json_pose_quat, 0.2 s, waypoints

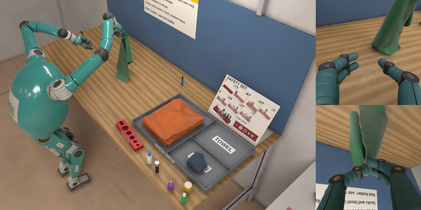R 665 35 376, 50 21 -84, -48 88 -6, 0, tips 0 -7 142, 12 6 144, -12 9 145. L 493 251 240, 74 -26 -62, -34 -94 -1, 41, tips 0 30 145, 12 -29 147, -12 -28 147. Base. Camera -298 -1716 1488, 44 59 -68, 80 -60 -1
{"right": {"position": [0.665, 0.035, 0.376], "rotation": [0.281, -0.246, 0.927, 0.040], "gripper": 0.000, "thumb": [0.000, -0.007, 0.142], "index": [0.012, 0.006, 0.144], "middle": [-0.012, 0.009, 0.145]}, "left": {"position": [0.493, 0.251, 0.240], "rotation": [0.072, 0.887, -0.155, 0.429], "gripper": 0.041, "thumb": [0.000, 0.030, 0.145], "index": [0.012, -0.029, 0.147], "middle": [-0.012, -0.028, 0.147]}, "base": [0.000, 0.000, 0.000]}

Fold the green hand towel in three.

{"right": {"position": [0.664, 0.035, 0.378], "rotation": [0.280, -0.255, 0.925, 0.037], "thumb": [0.000, 0.007, 0.134], "index": [0.012, -0.005, 0.139], "middle": [-0.012, -0.003, 0.139]}, "left": {"middle": [-0.012, -0.029, 0.147]}}
